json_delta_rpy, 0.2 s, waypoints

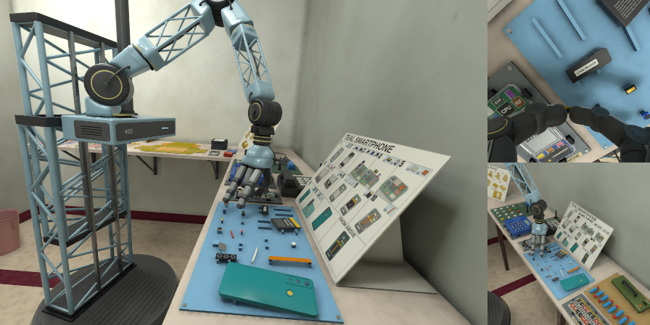R 604 33 34, -2 -4 -100, -44 -90 5, 2, tips 0 -14 158, 30 116 164, 0 11 160, -30 115 165. Camera 740 -684 314, -25 94 -22, 96 27 6

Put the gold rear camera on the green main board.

{"arm": {"position": {"x": 2.0, "y": 59.7, "z": -0.2}, "rotation": {"roll": 0.5, "pitch": 0.2, "yaw": 20.5}, "grip": 0.00, "thumb": {"thumb_x": 0.0, "thumb_y": 1.1, "thumb_z": -0.5}, "index": {"index_x": 0.0, "index_y": -0.2, "index_z": 0.2}, "middle": {"middle_x": 0.0, "middle_y": -1.9, "middle_z": -0.6}, "ring": {"ring_x": 0.0, "ring_y": 4.7, "ring_z": -4.1}}}
